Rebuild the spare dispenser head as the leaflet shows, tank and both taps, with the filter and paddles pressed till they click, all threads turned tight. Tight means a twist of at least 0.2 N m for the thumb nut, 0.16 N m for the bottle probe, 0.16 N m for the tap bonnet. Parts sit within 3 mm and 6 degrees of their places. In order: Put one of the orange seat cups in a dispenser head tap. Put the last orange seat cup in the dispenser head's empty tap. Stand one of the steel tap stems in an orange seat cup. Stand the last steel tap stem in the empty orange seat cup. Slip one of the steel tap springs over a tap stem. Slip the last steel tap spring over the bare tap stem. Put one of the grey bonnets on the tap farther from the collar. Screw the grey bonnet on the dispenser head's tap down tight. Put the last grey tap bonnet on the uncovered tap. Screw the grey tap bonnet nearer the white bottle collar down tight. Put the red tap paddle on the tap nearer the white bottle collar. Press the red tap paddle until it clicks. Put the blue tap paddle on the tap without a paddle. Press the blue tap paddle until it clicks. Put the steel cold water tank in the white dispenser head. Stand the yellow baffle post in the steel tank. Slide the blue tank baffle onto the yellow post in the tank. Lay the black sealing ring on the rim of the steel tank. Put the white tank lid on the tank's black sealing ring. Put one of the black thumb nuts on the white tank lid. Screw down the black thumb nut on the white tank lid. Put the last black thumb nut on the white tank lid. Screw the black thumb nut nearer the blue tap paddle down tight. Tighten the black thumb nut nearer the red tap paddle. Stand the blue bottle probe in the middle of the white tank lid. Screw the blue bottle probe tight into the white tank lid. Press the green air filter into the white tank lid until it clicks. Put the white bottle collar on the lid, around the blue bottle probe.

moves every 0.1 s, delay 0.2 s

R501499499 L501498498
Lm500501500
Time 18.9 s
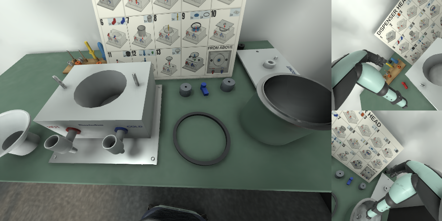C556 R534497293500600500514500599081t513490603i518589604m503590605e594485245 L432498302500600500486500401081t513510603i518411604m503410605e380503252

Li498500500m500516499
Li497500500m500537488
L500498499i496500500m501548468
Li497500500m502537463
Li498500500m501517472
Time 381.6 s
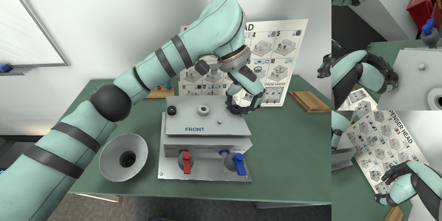C549 R588540306500600501472500596031t513517604i520561605m506561605e627526225 L543561306500600500427500568019t513477604i520445605m505446605e466545299

L498500500500481501500t499501500
L498500500501457501500t499502500i499498500m500498500
L498499499501447500500t500502500i499498500m500498500e466511510
L498498498500446499500t500504500i500496500m500496500
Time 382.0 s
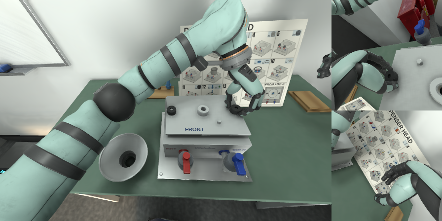C549 R588540306500600500472500596031t513517604i520561605m506561605e627526225 L543561306499600500413499550023t512479605i520443605m505444605e461546301

L499497498500446499500
L499497499500446499500i500498500m500497500e488479502
L499498499500446499500
L499499499500446499500
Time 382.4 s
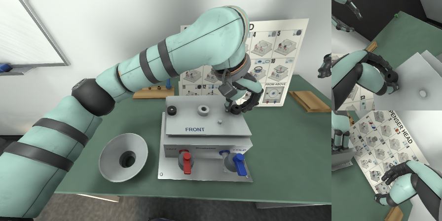C549 R588540306500600501472500596031t513517604i520561605m506561605e627526224 L543561306499600500408499460030t512482605i520439605m505440605e452542303

L499498498500446500500m500499500
L499498498500446500500t500496500i500503500m500503500
L500498499500446500500t500494500i500505500m500505500
L499497499501450500500i500505500
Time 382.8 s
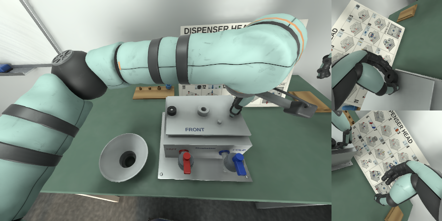C549 R588540306500600500472500596031t513517604i520561605m506561605e627526225 L543561306500600499457499409030t512482605i520440605m505440605e459523299

L499497499501470500500t501500500i500505500m500505500
L499497499500495500500t501500500i500505500m500505500
L498499499499522500500i500505500m500505500e485521515
L498499499500543500500t500496499i500501499m500501499
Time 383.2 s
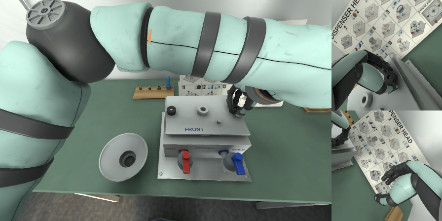C548 R588540306500600501472500596031t513517604i520561605m506561605e626526225 L543561307500600500501500400022t512480605i520445606m505445606e468512292

L499499498500552500500t500490498i499503499m500502499
L499499498500554500500t501485496i499506498m500504498e472554520
L499498499500554500500t501485496i499507498m500505498
L499498499500553500500i499509497m500507497
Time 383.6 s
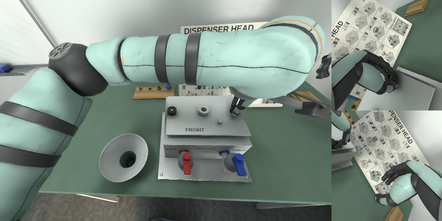C549 R588540306500600501472500596031t513517604i520561605m506561605e627526225 L543561306500600500434500425019t513478604i520445606m505446605e455530302

L499498499499553499500
L499498499499554499500t500487497
L499498499499554499500e519521495
L499498499499553500500
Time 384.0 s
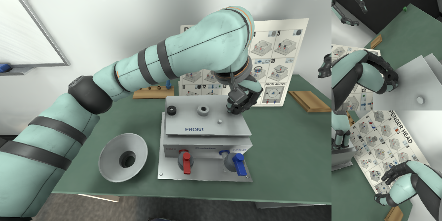C549 R588539306500600501472500596031t513517604i520561605m506561605e627525224 L543561306499600500400499497018t513477604i520446605m505447605e453545303

L499498499500553500500
L499498499500550499500t499490497i499507498m500505498
L498498499500532499500t500497499i500502499m500502499
L498498499501508500500t500501500i500499500m500499500
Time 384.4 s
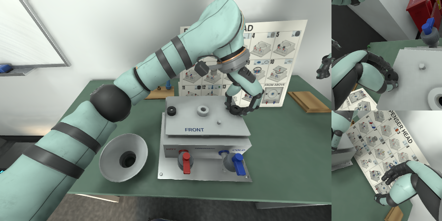C549 R588540306500600500472500596031t513517604i520561605m506561605e627526225 L543561306500600499428500569018t513477604i520445605m505446605e466545299

L498498499501479501500t500501500i500499500m500499500
L498498499500457501500t500502500i500498500m500498500
L498498499500448500500t500502500i500498500m500498500e467510510
L498498499501445499500t500505500i499495500m500495500
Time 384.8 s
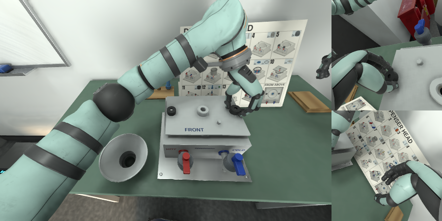C549 R588540306500600501472500596031t513517604i520561605m506561605e627526225 L543561306499600500414499551023t513479605i521443605m505444606e461546301

L499499499500445499500t500503500m500495500
L500498499500446499500
L500498498500446499500i500499500m500499500e500471499
L499498498500446499500
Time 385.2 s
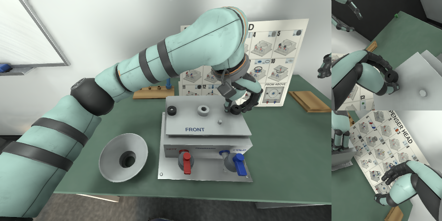C549 R588539306500600500472500596031t513517604i520561605m506561605e627526224 L543561306499600500405499470031t513482604i520439606m505439606e451540303

L499498499500446500500
L499497499500446500500t500497500i500503500m500503500
L499497498501446500500t500495500i500506500m500505500
L499497499501450500500t500495500m500505500
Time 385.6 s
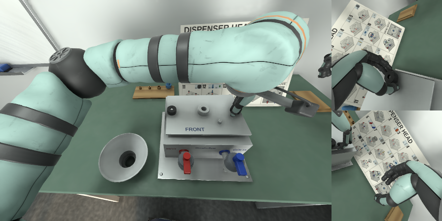C549 R588539306500600500472500596031t513517604i520561605m506561605e627525224 L543561306500600499457499410030t513482604i520439606m505439606e459522299

L499497499501470500500t500495500i500506500m500506500
L499498499500494500500t500501500i500506500m500506500
L498500499499522500500i500506500m500503500e485523516
L498500499499543500500t501495499i499502499m500502499
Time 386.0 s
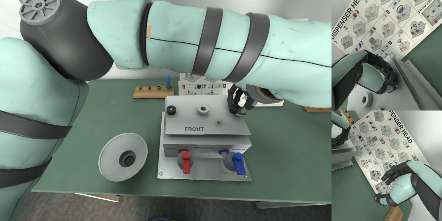C549 R588539306500600501472500596031t513517604i520561605m506561605e626526225 L543561306500600500501500400021t512479605i520445606m505445606e468511292

L498499499500552500500t501489498i499504498m500504498
L499499498500554500500t501484496i499506497m500506497
L499498498500554500500i499508497
L499498499500554499500m500506497
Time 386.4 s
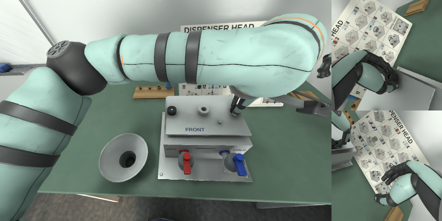C549 R588539306500600501472500596031t513517604i520561605m506561605e627526224 L543561306499600500435499424019t513478605i520446605m505447605e455529301

L499498499500554499500m500507497
L499498499500553499500e508531499
L499498499499554499500i498509498
L499498499499554500500
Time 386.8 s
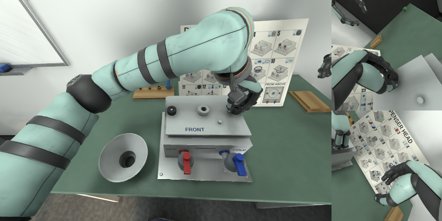C549 R588539306500600501472500596031t513517604i520561605m506561605e627526224 L543561306499600500400499496018t513477604i521446605m505447605e453545303

L499498499500553500500
L498498499500549499500
L498498499500531499500
L498498499501511500500
